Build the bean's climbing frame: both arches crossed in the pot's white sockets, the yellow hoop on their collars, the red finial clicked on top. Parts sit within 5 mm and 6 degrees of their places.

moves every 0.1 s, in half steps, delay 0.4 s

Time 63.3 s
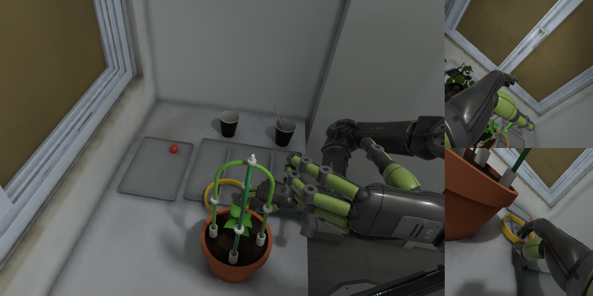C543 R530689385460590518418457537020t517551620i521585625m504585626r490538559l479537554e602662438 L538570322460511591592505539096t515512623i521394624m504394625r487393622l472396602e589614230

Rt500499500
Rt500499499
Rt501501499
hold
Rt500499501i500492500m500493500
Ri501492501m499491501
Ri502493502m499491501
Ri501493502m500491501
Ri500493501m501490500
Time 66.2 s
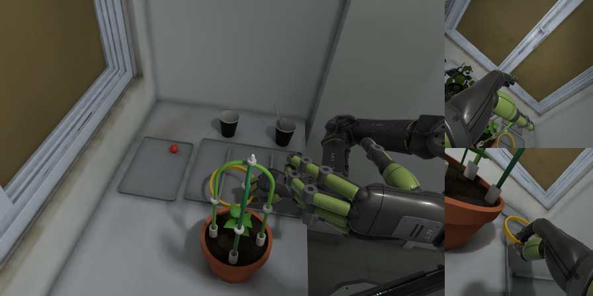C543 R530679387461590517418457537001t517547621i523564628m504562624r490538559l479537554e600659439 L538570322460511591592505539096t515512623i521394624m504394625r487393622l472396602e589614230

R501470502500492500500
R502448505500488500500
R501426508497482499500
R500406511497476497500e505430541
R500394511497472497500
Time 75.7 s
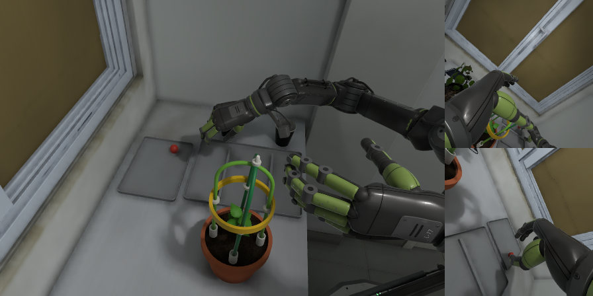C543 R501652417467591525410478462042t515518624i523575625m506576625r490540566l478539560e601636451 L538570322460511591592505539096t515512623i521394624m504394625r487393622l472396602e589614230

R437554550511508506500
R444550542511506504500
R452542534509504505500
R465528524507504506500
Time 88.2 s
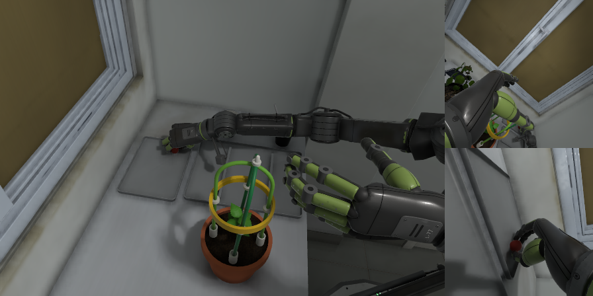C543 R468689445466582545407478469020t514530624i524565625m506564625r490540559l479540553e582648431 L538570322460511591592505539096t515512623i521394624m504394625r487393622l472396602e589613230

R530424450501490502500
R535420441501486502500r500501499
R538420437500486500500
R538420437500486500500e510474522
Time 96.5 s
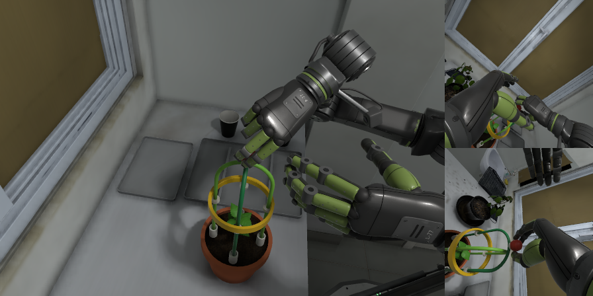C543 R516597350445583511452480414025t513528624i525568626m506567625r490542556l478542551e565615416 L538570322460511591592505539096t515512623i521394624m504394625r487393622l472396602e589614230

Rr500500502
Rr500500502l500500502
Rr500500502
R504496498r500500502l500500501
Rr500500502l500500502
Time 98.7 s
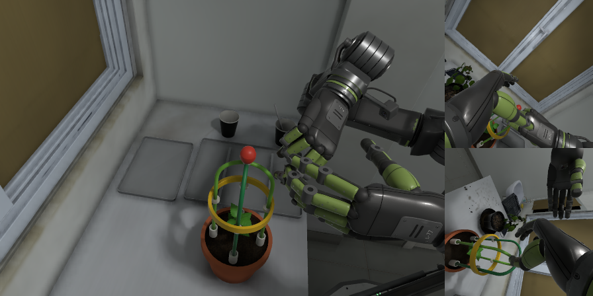C543 R531601347438578502489493401046t515517624i524577626m506577625r490540566l478539560e566617419 L538570322460511591592505539096t515512623i521394624m504394625r487393622l472396602e589614230

hold
R496506500
R489516500
R481524502
R475528502
R479524503
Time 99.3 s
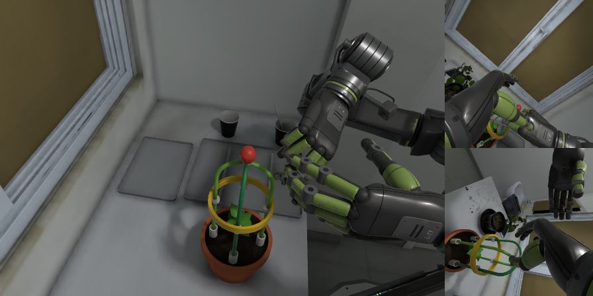C543 R531601347437578501490493401046t515517624i524577626m506577625r490540566l478539560e567618420 L538570322460511591592505539096t515512623i521394624m504394625r487393622l472396602e589614230

R486518502501498502500
R494508501
hold
hold
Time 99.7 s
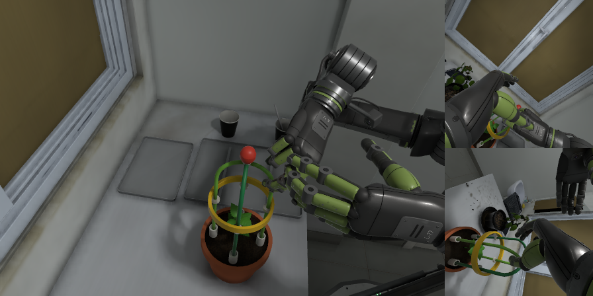C543 R526607347437578501490493401046t515517624i524577626m506577625r490540566l478539560e568622421 L538570322460511591592505539096t515512623i521394624m504394625r487393622l472396602e589614230

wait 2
Rt500512500i500486499m500488500
hold
Rt500511500i500486500m500487500
Rt500510500i500495500m500494500
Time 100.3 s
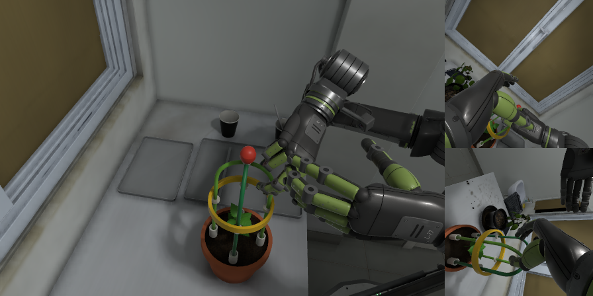C543 R525609347437577501490494401046t515517624i524577626m506577625r490540566l478539560e568624421 L538570322460511591592505539096t515512623i521394624m504394625r487393622l472396602e589614230

Rt500503500i500495500m500494500
Rt500503500
Rt500501499m500498499
Rt500506499i499497499m500497499r500501498l501501498
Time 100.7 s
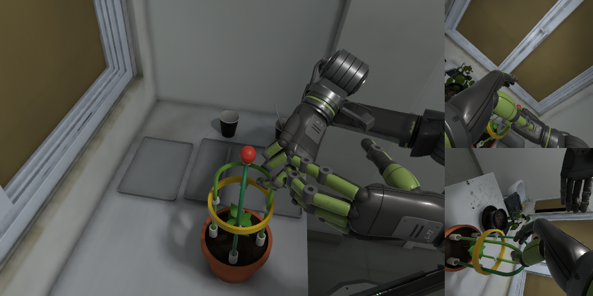C543 R525609347437577501490493401019t515529624i524562626m506564626r490540566l478539560e568624421 L538570322460511591592505539096t515512623i521394624m504394625r487393622l472396602e589614230

Rt500501500i500499500m500499500r500501500l501500500
Rt500504499i500498499m500497499r500500499l500500498
Rt500503499r500500497l500500497
hold
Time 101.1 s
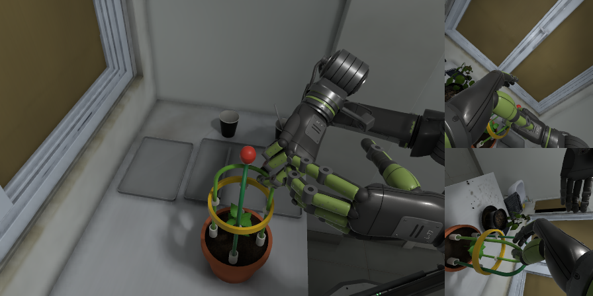C543 R525609347437577501490493401011t515533624i524559625m506560625r490540566l478539560e568624421 L538570322460511591592505539096t515512623i521394624m504394625r487393622l472396602e589614230

R502498499i499498500m500498500r500500497l501501498
Rt500501500i500499500m500499500r500500499
Rt500499500i501500500m500501500r500500502l500500501
Rt500498500i500503500m500503500r500500502
Rt500496500i500505500m500505500
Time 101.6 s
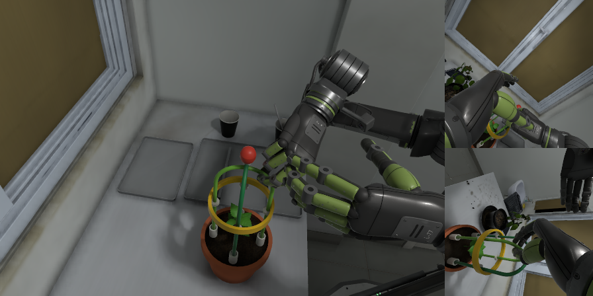C543 R525609347437577501490494401006t515536623i524557625m506557624r490541563l479539557e568624421 L538570322460511591592505539096t515512623i521394624m504394625r487393622l472396602e589614230

Rt500489500i500511500m500511500r500500501l500500501
Rt500482501i500519501m500519501r500500502l500500502
Rt500484501
Ri500510500r500500502
Rm500503500l501500501
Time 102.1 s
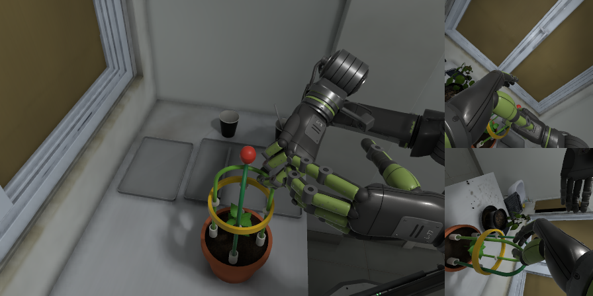C543 R525609347437577501490493401013t515533624i524561625m506561625r490540563l479539557e568624421 L538570322460511591592505539096t515512623i521394624m504394625r487393622l472396602e589614230

Rt500498500
hold
hold
hold
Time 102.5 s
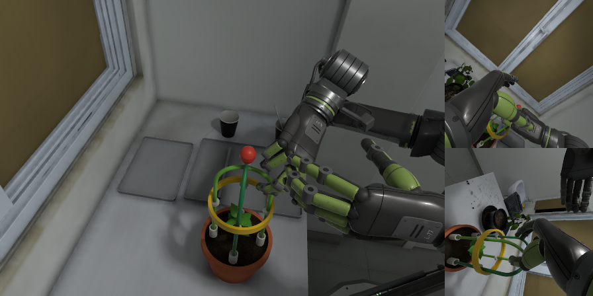C543 R525609347437577501490493401047t515516625i524578626m506578626r490540565l478539559e568624421 L538570322460511591592505539096t515512623i521394624m504394625r487393622l472396602e589614230

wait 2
R504496498
R506494499
R511488500
R520480500
R532470503
R547462512
R562460521
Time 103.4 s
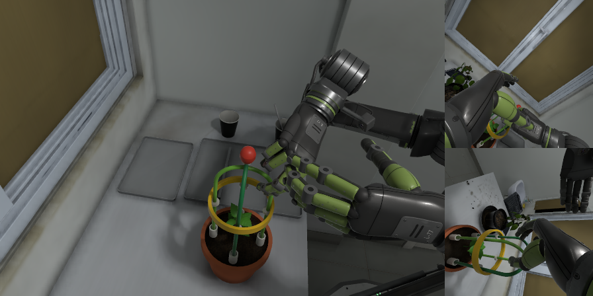C543 R525608347437577501491494401050t515515625i524579625m506579626r490540566l479539559e568624421 L538570322460511591592505539096t515512623i521394624m504394625r487393622l472396602e589614230

R569462527
R568468531
R556476528500500500500
R539484518
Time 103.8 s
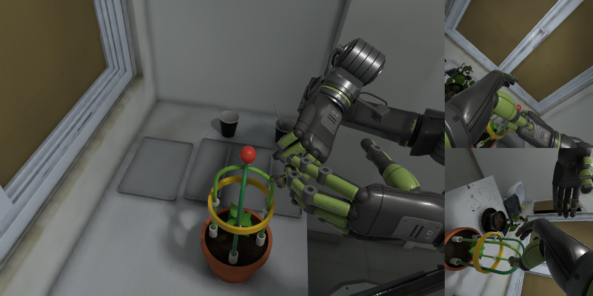C543 R530604348437577501491493401050t515515625i524579625m506579626r490540566l479539559e568620422 L538570322460511591592505539096t515512623i521394624m504394625r487393622l472396602e589614230

R521492508
R510496502
hold
hold
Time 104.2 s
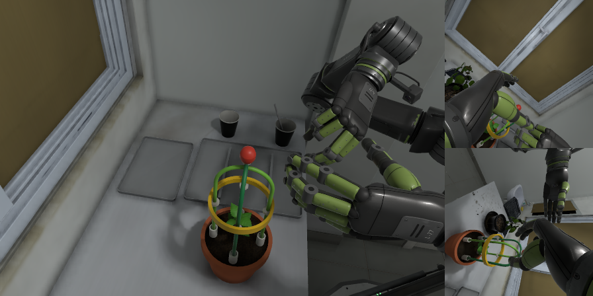C543 R545596355436577501490493401050t515515625i524579625m506579626r490540566l479539559e570615426 L538569322460511591592506539096t515512623i521394624m504394625r487393622l472396602e589614230

hold
hold
hold
hold
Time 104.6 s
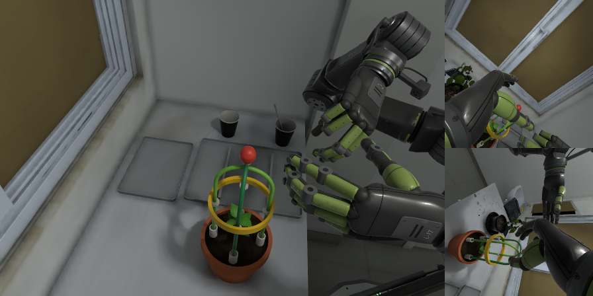C543 R548595356436577501491493401050t515515625i524579625m506579626r490540566l479539559e571614427 L538570322460511591592505539096t515512623i521394624m504394625r487393622l472396602e589614230

hold
R502498499
hold
hold
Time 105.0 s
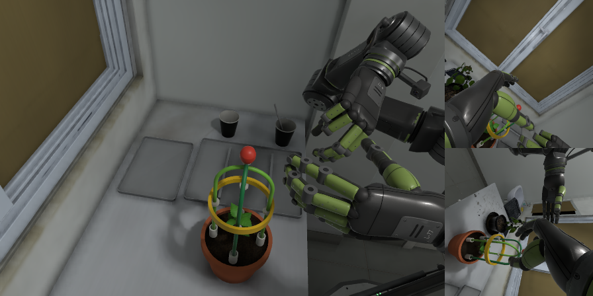C543 R548595356436577501490493401050t515515625i524579625m506579626r490540566l479539559e571614427 L538570322460511591592505539096t515512623i521394624m504394625r487393622l472396602e589614230

hold
hold
hold
hold
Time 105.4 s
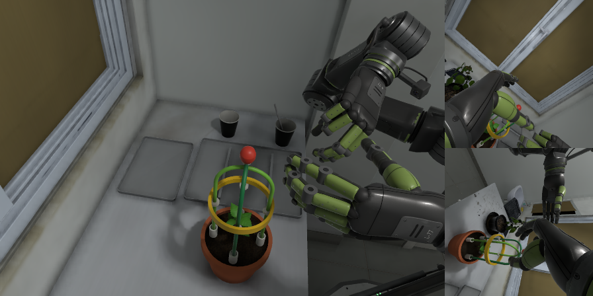C543 R548595356436577501490493401050t515515625i524579625m506579626r490540566l479539559e571614427 L538570322460511591592505539096t515512623i521394624m504394625r487393622l472396602e589614230

done
